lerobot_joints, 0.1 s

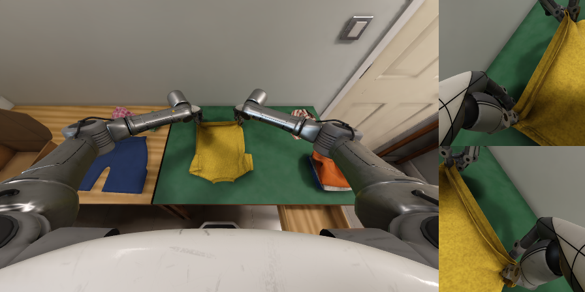R joints 53 32 -65 77 49 -54 28, 731 -116 841, -13 -7 -99, 86 49 -15, 0, tips 18 48 134, 28 58 137, 3 50 134, -11 49 130. L joints 53 37 -69 82 50 -51 33, 718 135 845, -13 6 -99, -87 48 14, 0, tips 21 -62 130, 25 -74 136, 6 -69 133, -11 -68 131. Torso joints 810. Base. Head 0 56. Camera 128 0 1496, 55 0 -83, 0 -100 0
{"right_j1.pos": 52.7, "right_j2.pos": 32.2, "right_j3.pos": -64.7, "right_j4.pos": 77.2, "right_j5.pos": 49.4, "right_j6.pos": -53.8, "right_j7.pos": 27.5, "right_grip.pos": 0, "right_thumb_x.pos": 18.2, "right_thumb_y.pos": 48.4, "right_thumb_z.pos": 133.6, "right_index_x.pos": 28.1, "right_index_y.pos": 57.8, "right_index_z.pos": 136.8, "right_middle_x.pos": 2.9, "right_middle_y.pos": 49.8, "right_middle_z.pos": 134.2, "right_ring_x.pos": -11.3, "right_ring_y.pos": 48.9, "right_ring_z.pos": 130.2, "left_j1.pos": 53.4, "left_j2.pos": 37.2, "left_j3.pos": -69.0, "left_j4.pos": 82.4, "left_j5.pos": 49.8, "left_j6.pos": -51.4, "left_j7.pos": 32.7, "left_grip.pos": 0, "left_thumb_x.pos": 20.8, "left_thumb_y.pos": -62.0, "left_thumb_z.pos": 130.3, "left_index_x.pos": 24.5, "left_index_y.pos": -73.9, "left_index_z.pos": 135.6, "left_middle_x.pos": 5.5, "left_middle_y.pos": -68.6, "left_middle_z.pos": 133.2, "left_ring_x.pos": -10.9, "left_ring_y.pos": -68.0, "left_ring_z.pos": 131.1, "t1.pos": 809.9, "forward.pos": 0.0, "left.pos": 0.0, "turn_left.pos": 0.0, "pan.pos": 0.1, "tilt.pos": 56.1}

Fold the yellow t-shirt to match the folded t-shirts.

{"right_j1.pos": 56.0, "right_j2.pos": 28.9, "right_j3.pos": -65.8, "right_j4.pos": 69.9, "right_j5.pos": 55.1, "right_j6.pos": -57.5, "right_j7.pos": 24.4, "right_grip.pos": 0, "right_thumb_x.pos": 22.5, "right_thumb_y.pos": 82.7, "right_thumb_z.pos": 114.5, "right_index_x.pos": 18.7, "right_index_y.pos": 31.1, "right_index_z.pos": 123.7, "right_middle_x.pos": 5.7, "right_middle_y.pos": 41.1, "right_middle_z.pos": 128.4, "right_ring_x.pos": -11.2, "right_ring_y.pos": 51.6, "right_ring_z.pos": 131.3, "left_j1.pos": 56.8, "left_j2.pos": 33.8, "left_j3.pos": -70.5, "left_j4.pos": 75.9, "left_j5.pos": 56.2, "left_j6.pos": -55.9, "left_j7.pos": 29.3, "left_grip.pos": 0, "left_thumb_x.pos": 22.6, "left_thumb_y.pos": -85.2, "left_thumb_z.pos": 116.1, "left_index_x.pos": 22.3, "left_index_y.pos": -51.6, "left_index_z.pos": 128.1, "left_middle_x.pos": 5.7, "left_middle_y.pos": -64.6, "left_middle_z.pos": 131.7, "left_ring_x.pos": -10.9, "left_ring_y.pos": -68.0, "left_ring_z.pos": 131.1, "t1.pos": 809.8, "forward.pos": 0.3, "left.pos": 0.0, "turn_left.pos": 0.0, "pan.pos": 0.2, "tilt.pos": 56.1}
